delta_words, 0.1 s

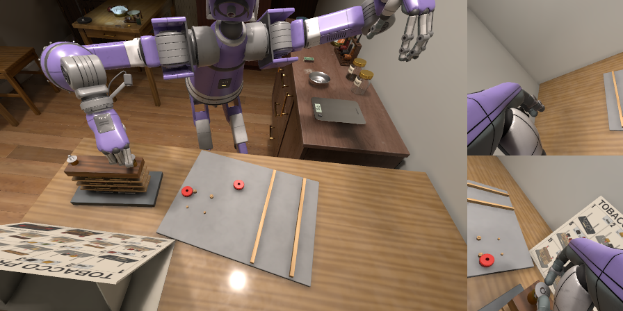R -255 462 366, 0 100 0, 45 0 -89, 8, tips 18 30 107, 18 62 108, 7 44 67, -10 42 60. L 382 223 554, 0 100 0, -29 0 96, 96, tips 15 12 123, 21 -106 124, 4 -106 125, -13 -107 122. Base. Camera 1438, 3 76 64, 100 -4 0

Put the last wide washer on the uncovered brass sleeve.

R down 3 close 3t500502499i501496498m500500500r500500500 B500500500
